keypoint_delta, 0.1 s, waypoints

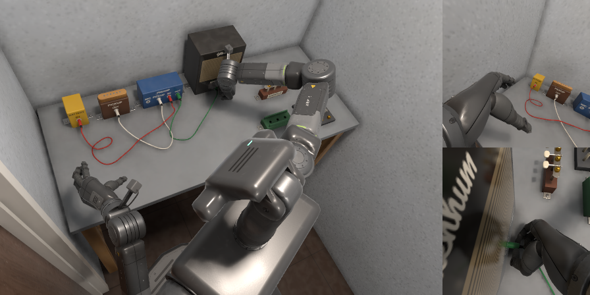R 133 1003 886, -56 77 30, 83 51 23, 5, tips 15 33 106, 18 59 108, 7 45 63, -10 43 56, -22 42 51. L -198 878 420, -1 60 80, 96 23 -17, 96, tips 15 12 123, 21 -106 124, 4 -106 125, -13 -107 122, -28 -104 102. Base. Camera 1854, 14 85 52, 99 -16 0

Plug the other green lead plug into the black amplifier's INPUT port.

R500501500492495498506504501t500494500i499507499m500500504r500499502l500498502 L501500500499499501498500499 B499500500
